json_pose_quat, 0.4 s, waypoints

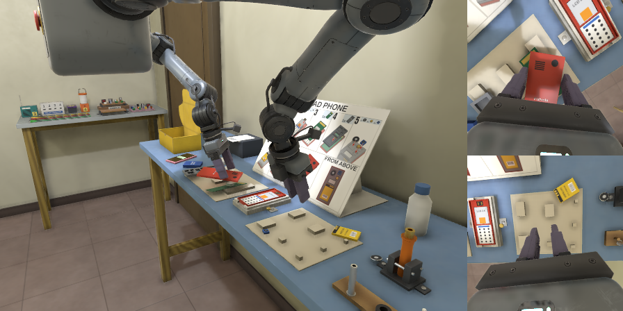R 401 -209 1051, 39 4 -92, 10 -100 0, 26. L 393 151 1005, 27 -19 -94, -74 -67 -8, 68. Base. Camera -99 -756 1382, 47 83 -30, 86 -50 -2
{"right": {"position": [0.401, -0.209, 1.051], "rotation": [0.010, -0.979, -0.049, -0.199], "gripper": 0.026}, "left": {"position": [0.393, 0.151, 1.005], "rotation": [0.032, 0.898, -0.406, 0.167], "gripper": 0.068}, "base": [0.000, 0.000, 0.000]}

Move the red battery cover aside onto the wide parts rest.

{"left": {"position": [0.424, 0.195, 0.999], "rotation": [0.018, 0.963, -0.197, 0.184], "gripper": 0.063}}
